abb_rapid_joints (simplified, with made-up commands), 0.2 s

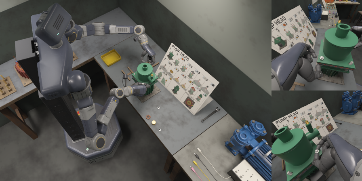R joints 88 43 -124 123 -10 -48 118, 457 -114 173, 46 66 -59, 82 -57 0, 2, tips 16 35 105, 18 59 109, 7 45 62, -10 43 56, -22 42 50. L joints 31 58 -67 69 93 -68 -10, 528 25 177, -40 -41 -82, -71 71 -1, 13, tips 18 -27 106, 18 -66 108, 6 -44 74, -10 -40 66, -21 -39 60. Torso joints 575. Base. Camera 186 -903 1466, 14 50 -86, 95 -31 -3
T_ROB_R: MoveAbsJ [87.7,42.9,-123.9,123.2,-9.7,-47.7,118.1], v10, fine, tool0;
T_ROB_R: g_MoveTo 2.1;
T_ROB_R: Set_thumb [16.2,34.8,105.1];
T_ROB_R: Set_index [18.2,58.9,109.0];
T_ROB_R: Set_middle [6.7,44.8,62.2];
T_ROB_R: Set_ring [-9.8,43.2,55.6];
T_ROB_R: Set_little [-22.2,42.4,50.5];
T_ROB_L: MoveAbsJ [31.1,58.0,-66.9,69.2,92.9,-67.9,-10.0], v10, fine, tool0;
T_ROB_L: g_MoveTo 12.8;
T_ROB_L: Set_thumb [17.5,-27.3,106.4];
T_ROB_L: Set_index [17.6,-66.3,107.5];
T_ROB_L: Set_middle [6.4,-43.9,74.2];
T_ROB_L: Set_ring [-9.9,-39.8,65.8];
T_ROB_L: Set_little [-21.2,-38.9,59.7];
Set_torso [574.6];
Set_base [0.0,0.0,0.0];

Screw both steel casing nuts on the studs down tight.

T_ROB_R: MoveAbsJ [88.3,41.1,-124.6,123.1,-12.1,-49.0,118.8], v40, fine, tool0;
T_ROB_R: g_MoveTo 0.0;
T_ROB_R: Set_thumb [23.0,56.9,92.2];
T_ROB_R: Set_index [25.0,34.0,87.0];
T_ROB_R: Set_middle [6.7,44.5,62.8];
T_ROB_R: Set_ring [-9.8,43.4,55.5];
T_ROB_R: Set_little [-21.9,42.5,50.6];
T_ROB_L: MoveAbsJ [31.1,58.0,-66.9,69.0,93.0,-67.9,-10.1], v10, fine, tool0;
T_ROB_L: Set_thumb [18.1,-27.1,106.0];
T_ROB_L: Set_index [17.6,-66.2,107.6];
T_ROB_L: Set_middle [6.4,-44.1,73.5];
T_ROB_L: Set_ring [-9.9,-39.9,66.0];
T_ROB_L: Set_little [-20.9,-38.9,59.7];
Set_base [-0.1,0.0,0.0];
